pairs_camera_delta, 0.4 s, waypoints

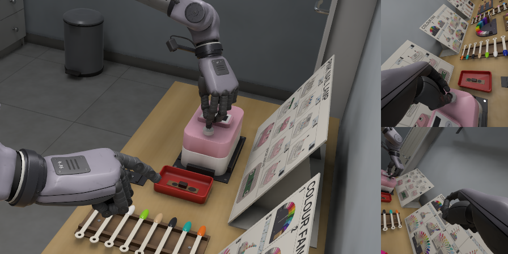R -97 109 690, 35 67 66, 84 -54 10, 0, tips 32 78 95, 26 110 122, 5 41 64, -11 37 59, -27 36 54. L 44 -25 1199, -10 84 53, -46 -51 73, 5, tips 15 -36 124, 21 -56 126, 5 -55 126, -11 -41 66, -27 -38 59. Base. Camera 759, 10 -84 -53

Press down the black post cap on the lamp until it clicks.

R: thumb thumb_x=+0 thumb_y=+1 thumb_z=+0 index index_x=+0 index_y=+0 index_z=+0 middle middle_x=+0 middle_y=+0 middle_z=+0 ring ring_x=+0 ring_y=+0 ring_z=+0 little little_x=+0 little_y=+0 little_z=+0 | L: position x=+0 y=+3 z=+2 grip=-5 thumb thumb_x=+0 thumb_y=-6 thumb_z=+0 index index_x=-1 index_y=+5 index_z=+0 middle middle_x=+0 middle_y=+4 middle_z=+0 ring ring_x=+0 ring_y=+0 ring_z=-1 little little_x=+0 little_y=+0 little_z=-1 | base forward=+0 left=+0 turn_left=+0.0
